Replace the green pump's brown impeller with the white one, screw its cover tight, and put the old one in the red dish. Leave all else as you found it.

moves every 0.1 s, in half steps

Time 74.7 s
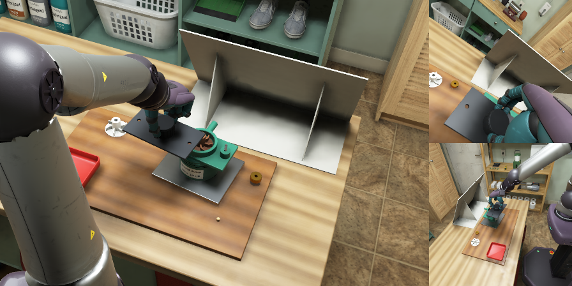C548 R484689434500600500547500588036t515521624i524571625m506571625r490542556l478541551e457583342

R404582449499498502500
R420606457
R439622467
R457634474
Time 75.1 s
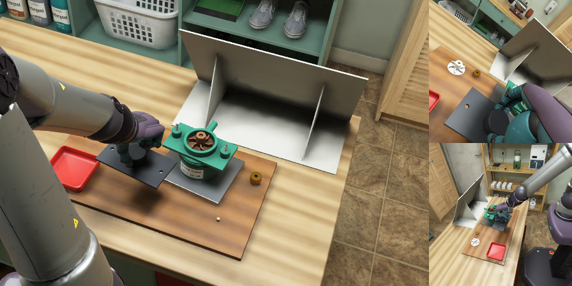C548 R471705428500600500546500589036t515521624i524571625m506571625r490542556l478541551e445586346

R474632482
R487622488
R494602492
R500576494
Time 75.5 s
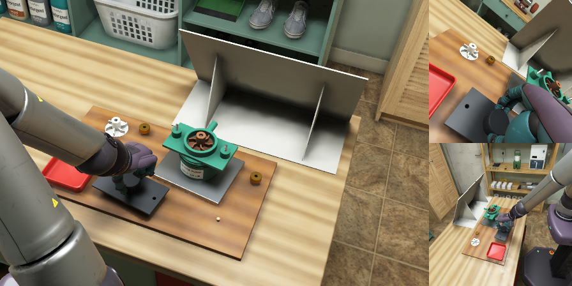C548 R468724427500600500546500589036t515521624i524571625m506571625r490542556l478541551e428597364

R502550494
hold
hold
R501502498
hold
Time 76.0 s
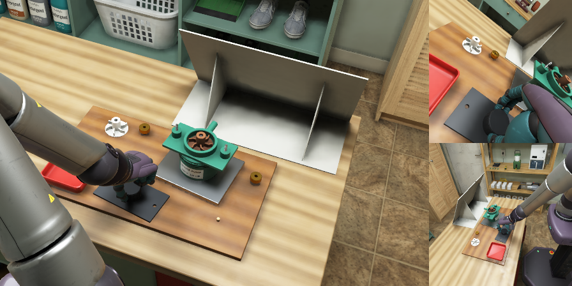C548 R468729426500600500546500589036t515520624i524571625m506571625r490542556l478541551e424603370

hold
Rt501522495i499488498m500489497r500501500
R501500498500502500500t500509499i499496499m500496499
Rt500499500i500501500m500501500r500499500
R501498498500500500500t500497500i500503500m500503500r500499500
R501482498501498498500t500496500i500505500m500505500
R502460499t500492500i500509500m500509500r500499502l500499501
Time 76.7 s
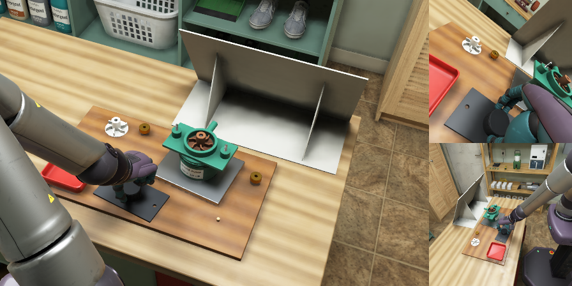C548 R468729427500600500546500589043t515517624i524574625m506574625r490542556l478541551e424603369

R508428502t500494500i500506500m500507500r500499506l501498505
R521404508t500506500i500495500m500495500r500499509l501498509
R543390518t501511499i500494500m500494499l501499506
R568386531t500506500i500496500m500496500r500500504l500500504
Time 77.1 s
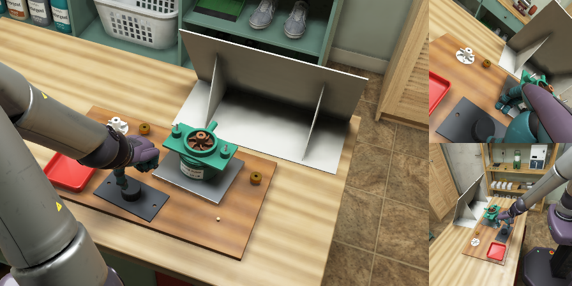C548 R470716428500600500546500589041t515519624i524575625m506575625r490540565l479539559e434592358

R594396544t500506499i500497499m500497499r500500501l500500501
R608410553t500500501i500498500m500498500e630464473
R617430557t501506499i499496500m500497500l500500499e606482500
R620446560t500499500i500500501m500500501l501500500e585496521
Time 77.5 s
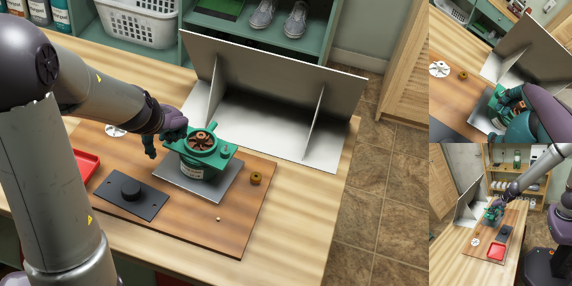C548 R486701436500600500546500589034t515523624i524572625m506572625r490540566l478539559e455585353

R615472557e572506541
R603500549
R579516536
hold
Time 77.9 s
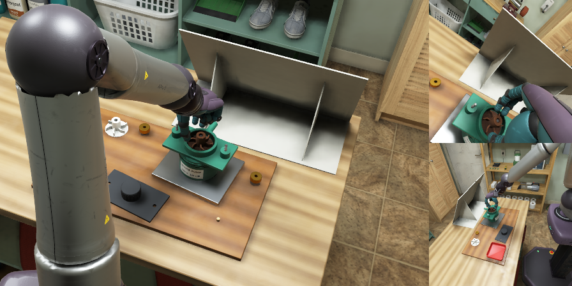C548 R502699445500600499546500589036t515522624i524572626m506573626r490540566l479539559e466587360

R523508508
hold
hold
hold
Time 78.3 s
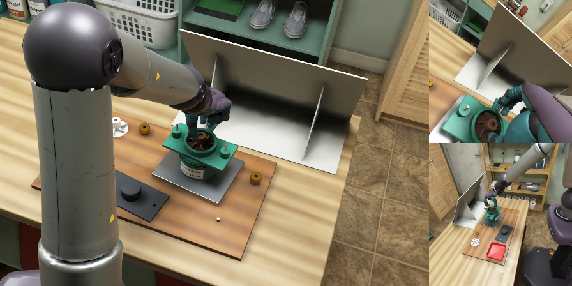C548 R505700446500600500546500589036t515522624i524572626m506573626r490540566l479539559e468587362

R502508499
R503518497t500504501i500493500m500495500
R501524496
R501524498t500505500i500493500m500494500
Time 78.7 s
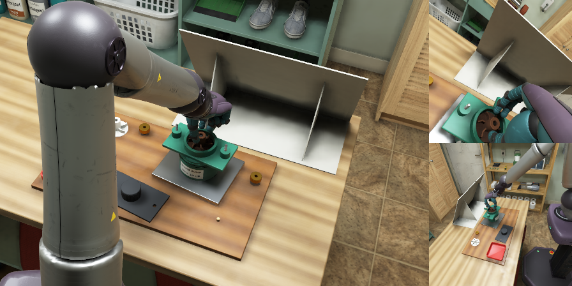C548 R505703446500600500546500589028t515525625i524566626m506568626r490540566l479539559e468588364

R501520498t500506500i500493500m500494500
R501516498t500506500i500493500m500494500
R501510498t500505500i500493500m500494500
Ri500493499m500494499
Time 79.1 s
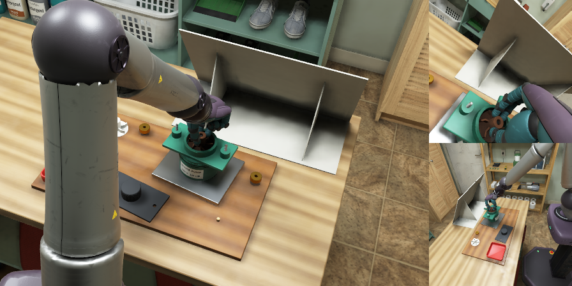C548 R505705446500600500546500589016t515530625i524559626m506561626r490540566l479539559e469589366

Rt500501499i500498499m500494499
Rt501509498i499495499m500498499
Rt501516496i498493498m500496498r500500497l500500498
Rt502519495i498492497m500495497l500500497
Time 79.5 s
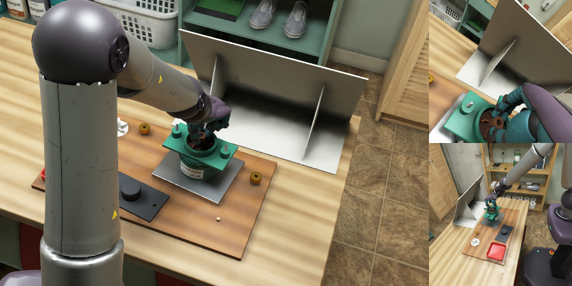C548 R505705446500600500546500589013t515531625i524558626m506560625r490540564l479539558e469589366

Rt502519494i498491496m500493497r500500497
Ri498490496m499492496r500500497l501501497
R501492498r500500497
R501478496r500500497l501501498
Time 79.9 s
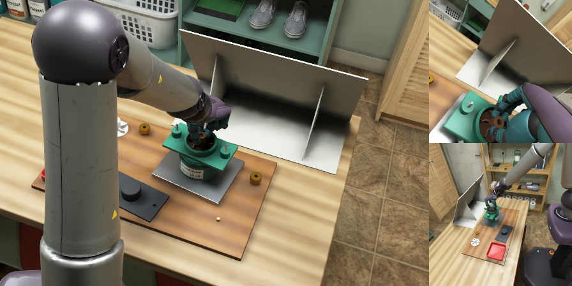C548 R505705446500600500546500589012t515532625i524558626m506560625r490540561l479540555e469589366

R501464496501500502500r500501497l500500498
R501452496
R502450499r500501497l500500498
R502450499500500500500
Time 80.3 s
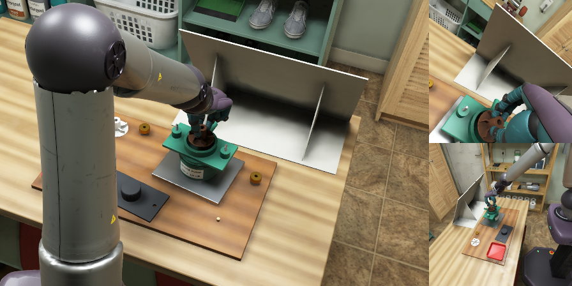C548 R505698446499600500546500589012t515532625i524558626m506560625r490541557l479540552e469587361

R486454498
R456458494r500501499l500501499
R417472492500498500500
R382490490
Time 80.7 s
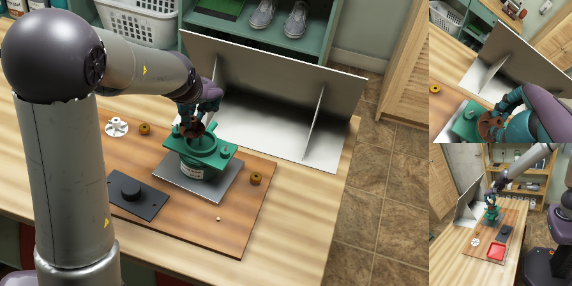C548 R497693445500600500546500589012t515532625i524558626m506560625r490542556l478541551e464585356

R360510490500496500500
R347522489
R345532489500496500500
R344538488
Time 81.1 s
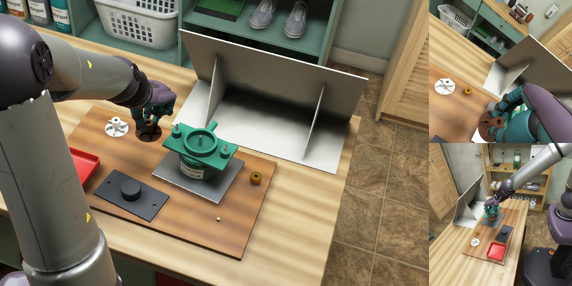C548 R474696444500600500544500590012t515532625i524558626m506560625r490542556l478541551e451586353

R345544489500496500500
R348550487500496500500
R352560486
R358568488500496500500
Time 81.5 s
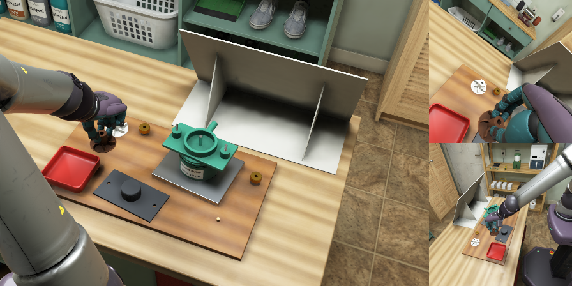C548 R450705442500600500543500591012t515532625i524558626m506560625r490542556l478541551e434591353

R375576488
R403582492499496502500
R436570493
R468546495
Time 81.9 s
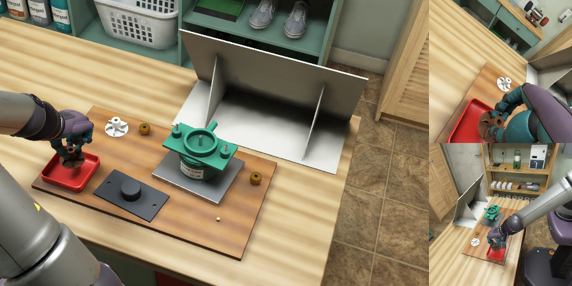C548 R434717441500600500541500591012t515532625i524558626m506560625r490542556l478541551e418600355

hold
hold
hold
hold
R501514498
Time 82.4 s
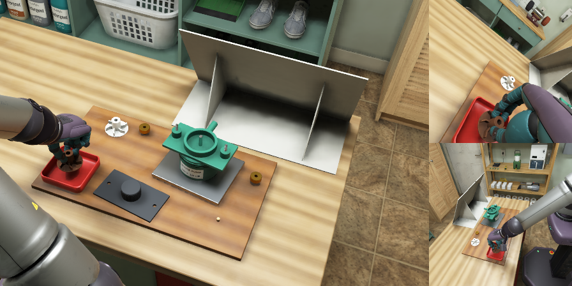C548 R433718441499600500541501591012t515532625i524558626m506560625r490542556l478541551e416601356

R501526498502500499500
R501536498
R502536499
R502530499
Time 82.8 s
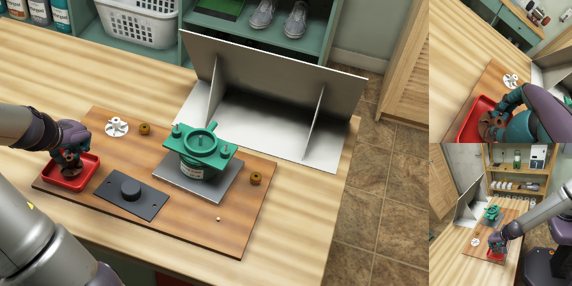C548 R433723441500600500541500591012t515532625i524558626m506560625r490542556l478541551e412605357

R503524497
R502514499
R501508498
hold
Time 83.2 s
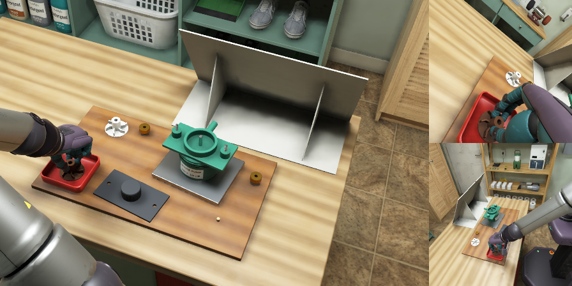C548 R433726441500600501541499591012t515532625i524558626m506560625r490542556l478541551e410608359

hold
hold
Rt501509497i499495498m500496498
R502500499500502500500t500499500i500499500m500499500
Rt500498500i500502500m500502500
